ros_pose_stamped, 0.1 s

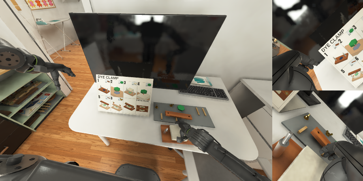R 392 -217 59, 0 0 -100, 100 10 0, 81, tips 13 -17 100, 18 95 101, 3 96 102, -11 96 99, -24 93 82. L 403 401 382, 0 0 -100, -100 0 0, 81, tips 13 10 103, 18 -89 104, 3 -90 105, -11 -90 102, -24 -88 86. Base. Camera 131 14 663, 69 12 -72, 17 -99 0
right_pose: {position: {x: 0.3916, y: -0.2174, z: 0.0592}, orientation: {x: 0.672, y: 0.741, z: 0.001, w: 0.001}}
right_gripper: {position: 0.0806}
right_thumb: {thumb_x: 0.0126, thumb_y: -0.0165, thumb_z: 0.0997}
right_index: {index_x: 0.0175, index_y: 0.0952, index_z: 0.1009}
right_middle: {middle_x: 0.0031, middle_y: 0.0955, middle_z: 0.1019}
right_ring: {ring_x: -0.0110, ring_y: 0.0960, ring_z: 0.0988}
right_little: {little_x: -0.0236, little_y: 0.0931, little_z: 0.0816}
left_pose: {position: {x: 0.4031, y: 0.4009, z: 0.3823}, orientation: {x: 0.707, y: -0.707, z: 0.000, w: 0.001}}
left_gripper: {position: 0.0806}
left_thumb: {thumb_x: 0.0126, thumb_y: 0.0104, thumb_z: 0.1033}
left_index: {index_x: 0.0177, index_y: -0.0890, index_z: 0.1043}
left_middle: {middle_x: 0.0034, middle_y: -0.0895, middle_z: 0.1052}
left_ring: {ring_x: -0.0106, ring_y: -0.0901, ring_z: 0.1021}
left_little: {little_x: -0.0237, little_y: -0.0879, little_z: 0.0857}
base: {forward: 0.0000, left: 0.0000, turn_left: 0.000}

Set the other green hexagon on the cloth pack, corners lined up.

right_pose: {position: {x: 0.4071, y: -0.2215, z: 0.0779}, orientation: {x: 0.683, y: 0.730, z: 0.001, w: 0.001}}
right_thumb: {thumb_x: 0.0132, thumb_y: -0.0167, thumb_z: 0.0995}
right_index: {index_x: 0.0176, index_y: 0.0952, index_z: 0.1005}
right_middle: {middle_x: 0.0031, middle_y: 0.0958, middle_z: 0.1016}
right_ring: {ring_x: -0.0109, ring_y: 0.0961, ring_z: 0.0987}
right_little: {little_x: -0.0235, little_y: 0.0924, little_z: 0.0824}
left_pose: {position: {x: 0.4032, y: 0.4008, z: 0.3822}, orientation: {x: 0.707, y: -0.707, z: 0.000, w: 0.002}}
base: {forward: -0.0001, left: 0.0000, turn_left: 0.000}
